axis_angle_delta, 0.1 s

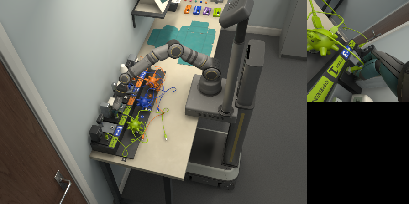R 539 343 116, 19 9 -98, 12 99 12, 0, tips 8 35 103, 13 52 105, 6 38 52. Base. Camera -46 1292 1491, 22 -60 -77, -96 -27 -7

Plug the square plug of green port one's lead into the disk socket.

position: -0.1 -0.1 -1.5; rotation: -0.15 0.27 -0.95 2.1; thumb: 1.0 3.5 -2.4; index: 0.9 -4.0 -2.8; middle: 0.0 0.0 0.1
base: 0.0 0.0 0.0
